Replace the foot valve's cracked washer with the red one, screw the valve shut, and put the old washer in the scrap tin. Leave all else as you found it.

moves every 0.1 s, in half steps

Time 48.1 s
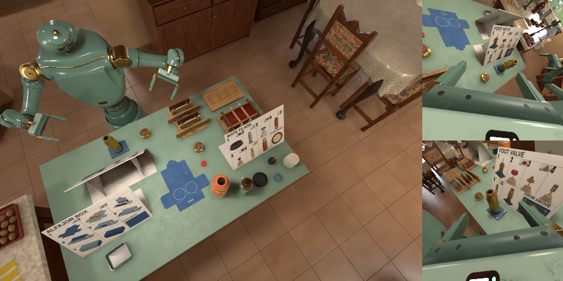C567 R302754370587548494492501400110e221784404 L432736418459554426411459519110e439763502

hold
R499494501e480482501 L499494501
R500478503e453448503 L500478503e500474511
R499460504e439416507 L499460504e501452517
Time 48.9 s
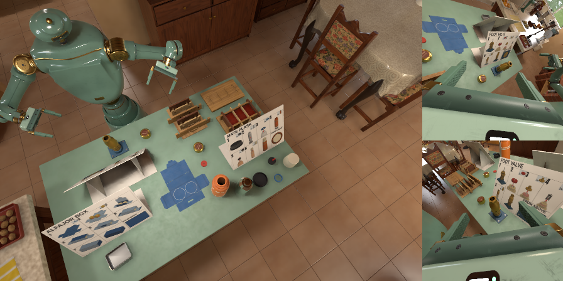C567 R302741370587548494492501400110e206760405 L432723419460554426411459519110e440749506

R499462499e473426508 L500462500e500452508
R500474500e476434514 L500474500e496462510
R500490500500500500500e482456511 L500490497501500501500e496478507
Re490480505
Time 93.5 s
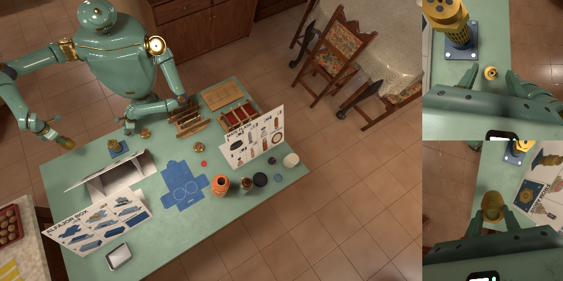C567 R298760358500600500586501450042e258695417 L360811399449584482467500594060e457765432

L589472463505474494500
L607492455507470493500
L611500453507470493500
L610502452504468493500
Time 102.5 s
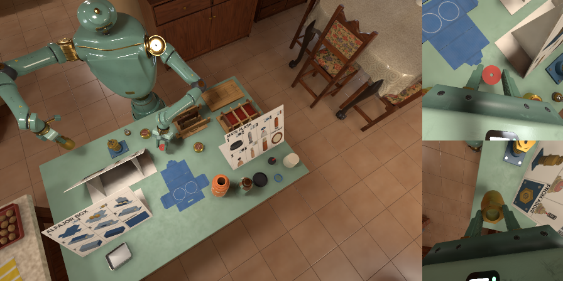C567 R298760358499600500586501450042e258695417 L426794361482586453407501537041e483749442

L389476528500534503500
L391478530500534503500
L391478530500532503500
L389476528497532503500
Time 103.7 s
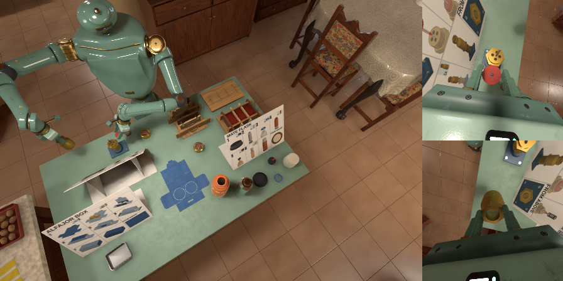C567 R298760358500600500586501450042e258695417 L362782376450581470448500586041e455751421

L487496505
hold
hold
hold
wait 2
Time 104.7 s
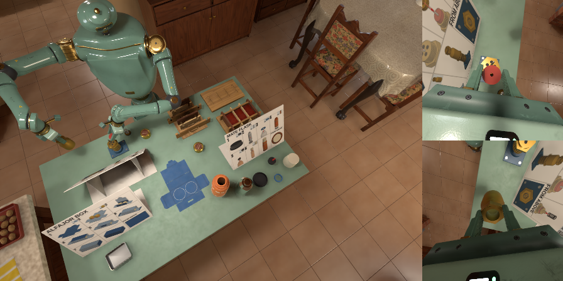C567 R298760358499600500586501450042e258695417 L353782372449581471450500587041e447751418

L459502476
L470504483
L483506489
L493508496
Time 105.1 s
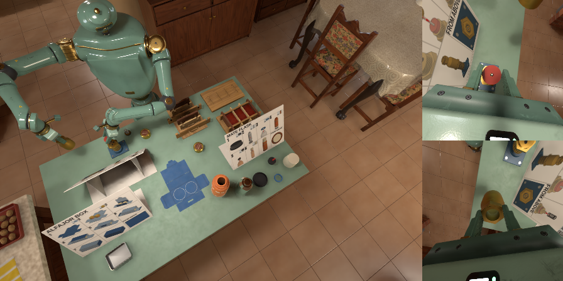C567 R298760358500600500586501450042e258695417 L348783369449581471450500587041e440751416

L499510501
L500512503
L500514503
L499520501
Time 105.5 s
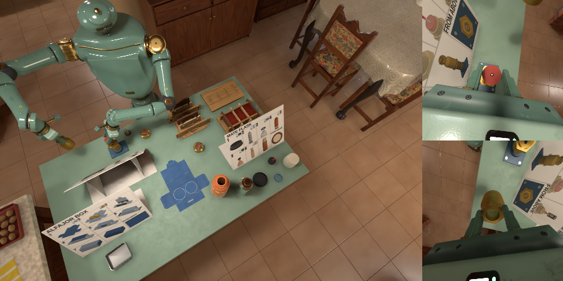C567 R298760358500600500586501450042e258695417 L347786369449581471450500587041e440752417

L501534501
L501542501
L501540501
L501534501
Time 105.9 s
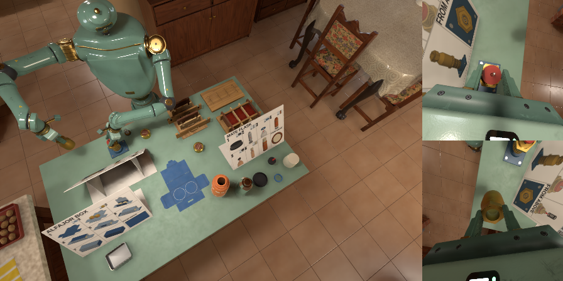C567 R298760358500600500586501450042e258695417 L347795369449581471450500587041e439756419

L501524501
L500516500
L501508501
hold
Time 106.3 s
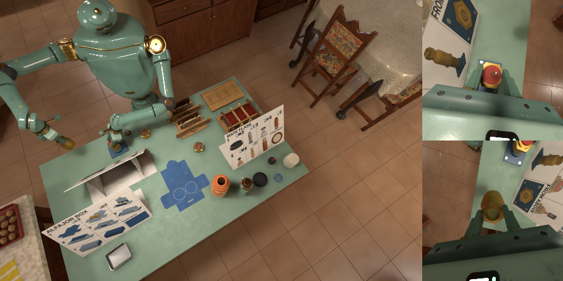C567 R298760358500600500586501450042e258695417 L348798369449581471450500587041e438758420

hold
L501500501500500500515
hold
hold
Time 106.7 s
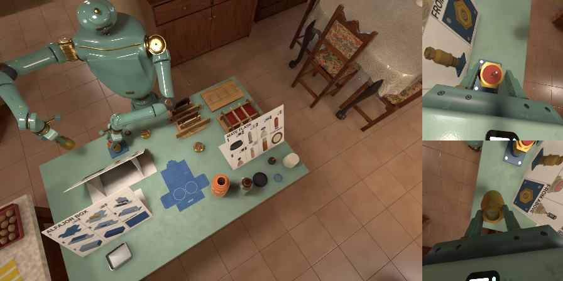C567 R298760358500600500586501450042e258695417 L348798369449581471450500587056e439758420

hold
L499494501
L500472500
L502450504
L508436521500504500505
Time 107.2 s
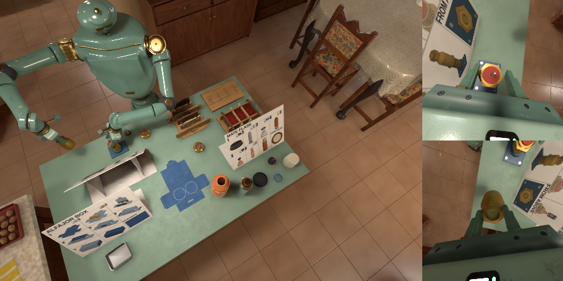C567 R298760358500600500586501450042e258695417 L348793369449581471450500587056e439755419

L516436545500510497500
L528462575501518496500
L535498598503522494497
L537532605504522496500
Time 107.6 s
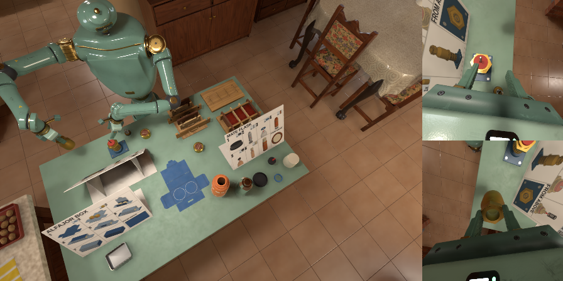C567 R298760358500600500586501450042e258695417 L353785383449582476459501591058e448752419

L532554595503520497500
L523580570503514497500
L513594545
L508586527
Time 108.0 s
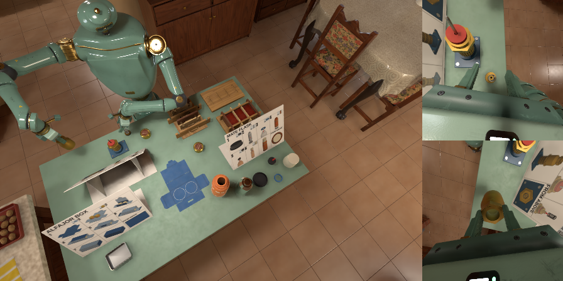C567 R298760358500600500586501450042e258695417 L357801397448584482468500595058e455759427

L506566517
L503536511
L502514504
hold
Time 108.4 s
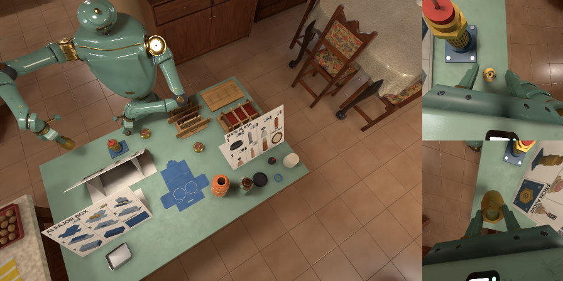C567 R298760358500600500586501450042e258695417 L358810400448584483469500595058e455764431

hold
hold
L500522503
L501544501
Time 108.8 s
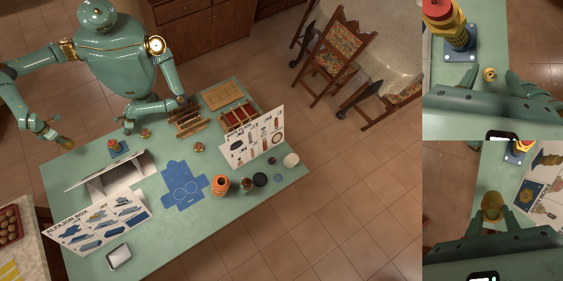C567 R298760358500600500586501450042e258695417 L358813400449584483469500595058e455764431

L500556500
L500552500
L501540501
L501526501
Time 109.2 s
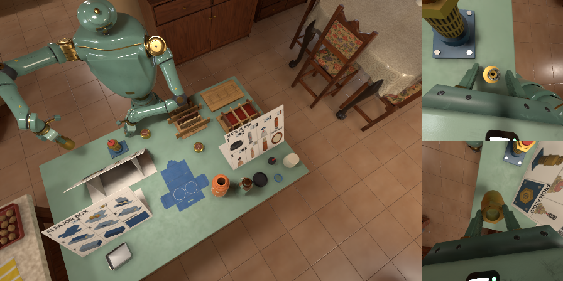C567 R298760358500600500586501450042e258695417 L359823399448584483469500595058e454768435

L501512501
hold
L501502501
hold
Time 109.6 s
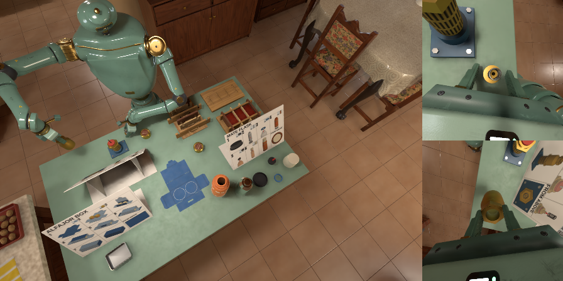C567 R298760358500600500586501450042e258695417 L359824399448584483469500595058e453769435

hold
hold
L499498501500500500475
hold
hold
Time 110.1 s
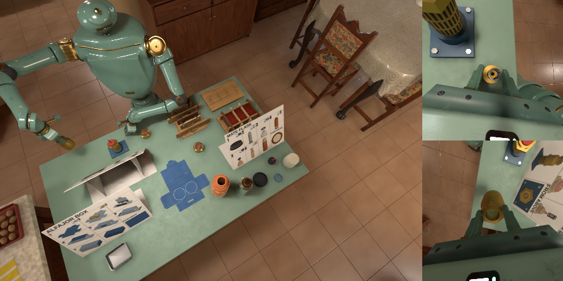C567 R298760358500600500586501450042e258695417 L358824400448584483469500595039e453769435

hold
hold
L500498500500500500494
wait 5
L501500501499500501515
L501500501499500501508
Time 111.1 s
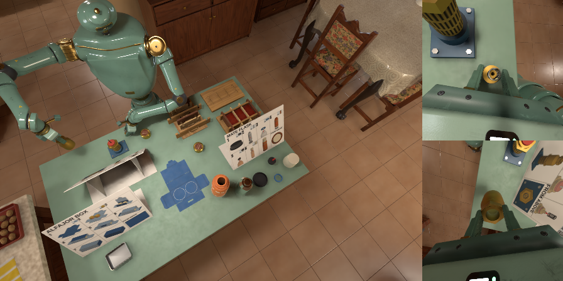C567 R298760358500600500586501450042e258695417 L358824399448584483469500595039e453769435

hold
hold
hold
hold
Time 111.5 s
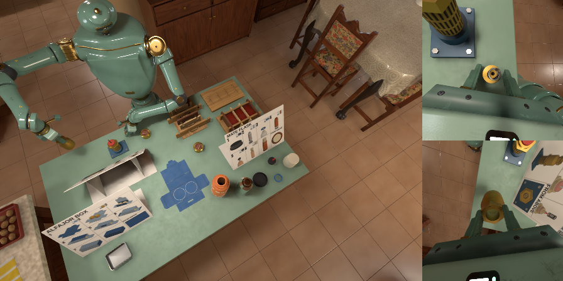C567 R298760358500600500586501450042e258695417 L359824399448584483469500595047e453769435

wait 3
L500496500
L500494500500500500486
hold
L500498503
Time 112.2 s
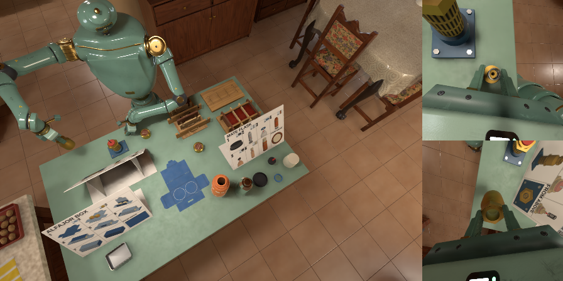C567 R298760358500600500586501450042e258695417 L359824399448584483469500595033e454769435

hold
hold
hold
L501500501500500500514
hold
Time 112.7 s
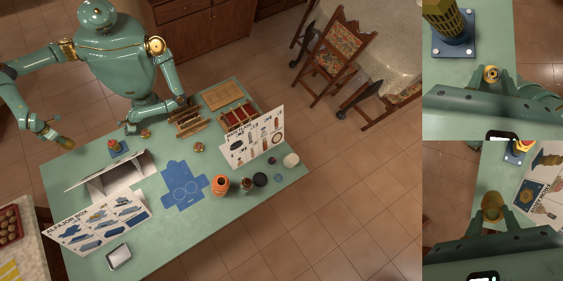C567 R298760358500600500586501450042e258695417 L359824399448584483469500595038e454769435

hold
hold
L500500500
L499504499
L497504500500500500486
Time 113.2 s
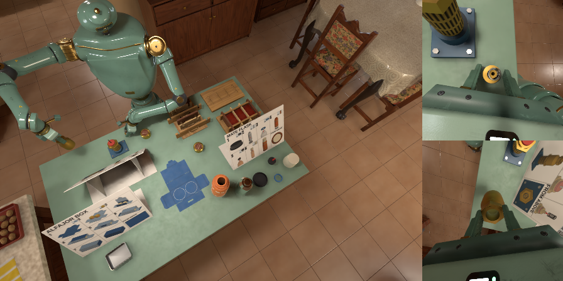C567 R298760358500600500586501450042e258695417 L359824399448584483469500595047e453769435

L499502501
hold
hold
L501500501500500500493
L501500501500500500504
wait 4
L501476501
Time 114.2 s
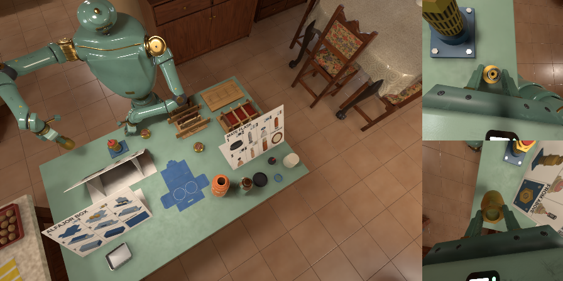C567 R298760358500600500586501450042e258695417 L359824399448584483469500595039e453769435

L501452501
L500422500
L500404500
L500390500
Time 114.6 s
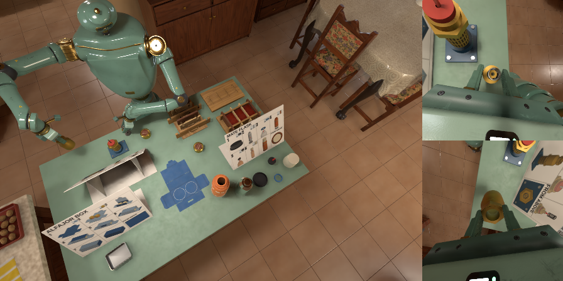C567 R298760358500600500586501450042e258695417 L359808399448584482468500595039e456764431

L501386496501500499500
L502388480501496499500
L503398459500490500500
L506428432500484500500
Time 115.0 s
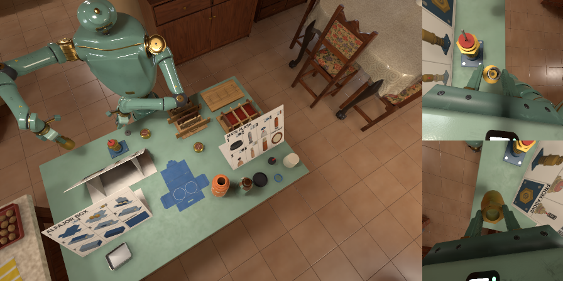C567 R298760358499600500586501450042e258695417 L359786393449584480463500593039e456753423

L508460412500478500500
L508482415500478500500
L507492433499482501500
L504496463497490500500
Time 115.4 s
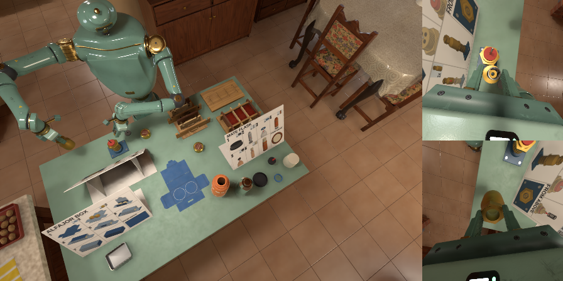C567 R298760358499600500586501450042e258695417 L361782378452584474451499587039e453749419

L502496486
L500498497500498500500
hold
hold
L501498501
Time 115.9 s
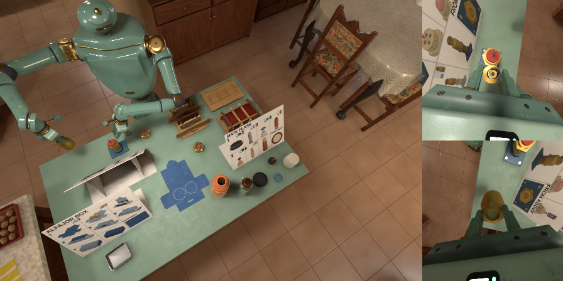C567 R298760358500600500586501450042e258695417 L361782377453584473450500587039e452748419

hold
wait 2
L483500492
L464500480
L448502474
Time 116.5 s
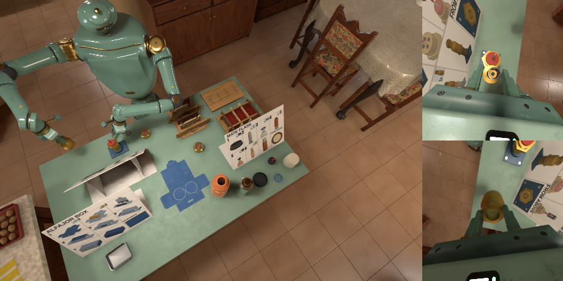C567 R299760358499600500586501450042e258695417 L357782374453584473450499587039e449748417

L447502472
L460502479
L474502487497500500500
L487506493
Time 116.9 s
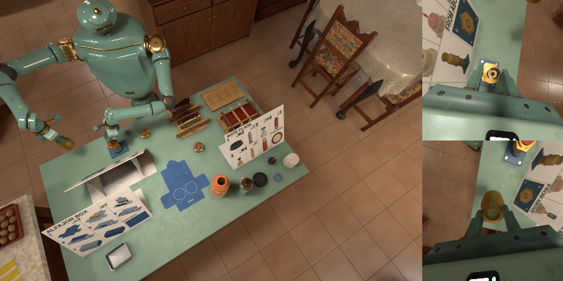C567 R298760358500600500586501450042e258695417 L349783370453584473450500587039e439748414

L494508497
L500512500
L501516501
L500524503e496520510
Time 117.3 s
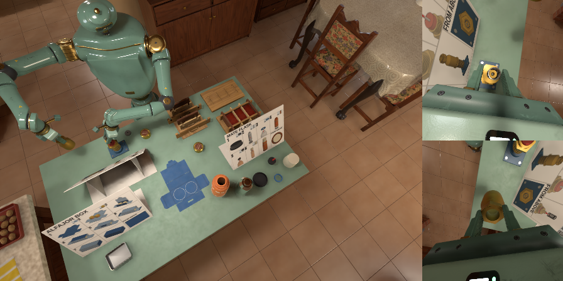C567 R298760358500600500586501450042e258695417 L348786369452584473450500587039e439749415

L501532501
L503536500
L501536501
L501530501
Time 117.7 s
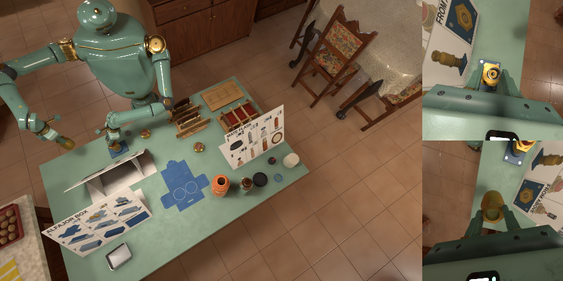C567 R298760358500600500586501450042e258695417 L348793369453584473450500587039e438753417

L501520501
L501508501
hold
hold
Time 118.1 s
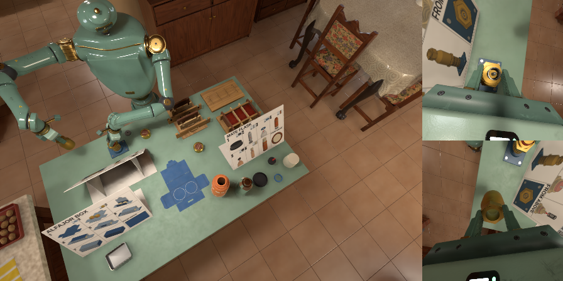C567 R298760358500600500586501450042e258695417 L348796369453584473450500587039e437755418

L501502501500500500517
hold
L501500501
hold
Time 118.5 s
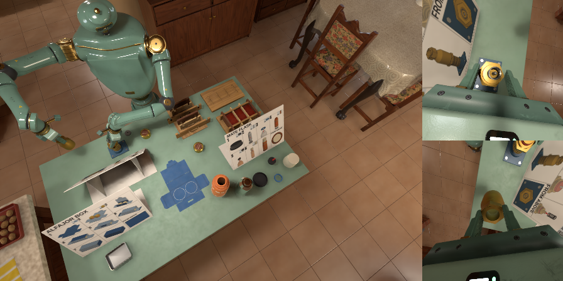C567 R298760358500600500586501450042e258695417 L348796369453584473450500587056e437755418

L500484500
L500460500
L506444517500502500500
L516444545500510500505
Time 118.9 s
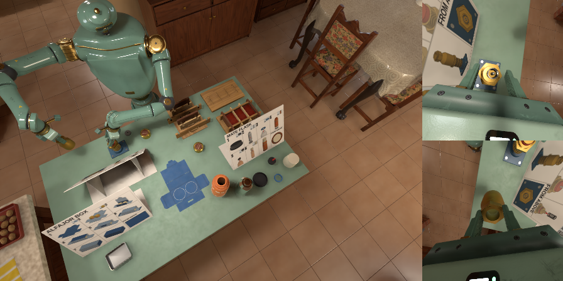C567 R298760358500600500586501450042e258695417 L348790370452584473451500587056e439752417

L527462574500516500500
L533490596500522500497
R512496505 L537524602501522499500
R530498509 L532556592503520500500
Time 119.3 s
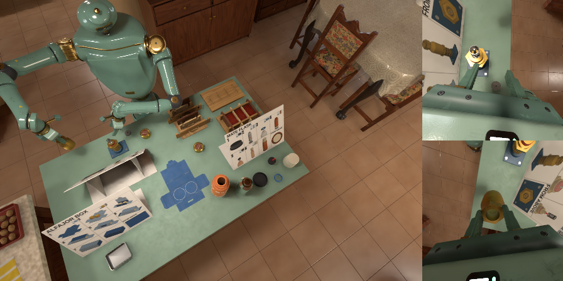C567 R299760358500600500586500450042e258695417 L354787388450584479463501593058e450752420

R554500515 L523580570501514501500
R576500521 L515600546
R590500526 L508596527
R597500527 L506580517
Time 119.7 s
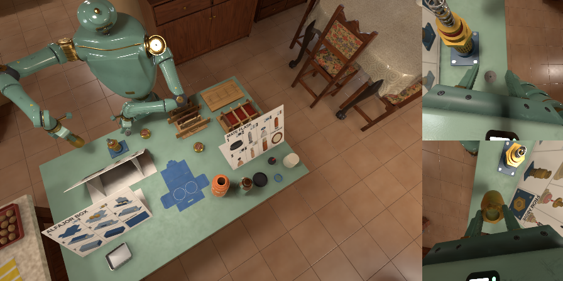C567 R311760362499600500586501450042e263694413 L358804397448584483469500595058e455762429

R599500526 L503552511
R597500527 L502524507
R597500527 L500506503
R594500527 L501500501
